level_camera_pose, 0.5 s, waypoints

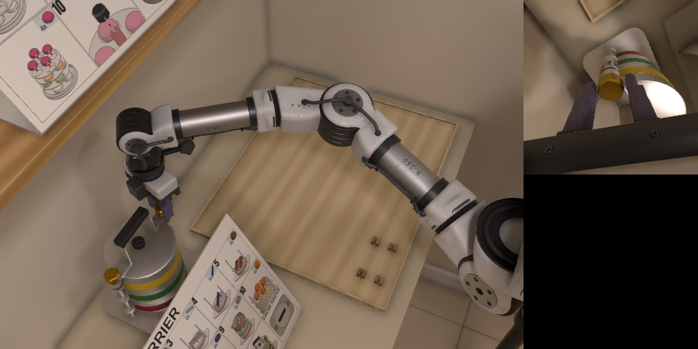R -253 907 659, 0 100 0, 72 0 -69, 36. Base. Camera 1954, -4 78 63, 100 5 0
R437727415500600500572500431036 B500500500

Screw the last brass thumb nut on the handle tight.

R437727415500600500600500500036
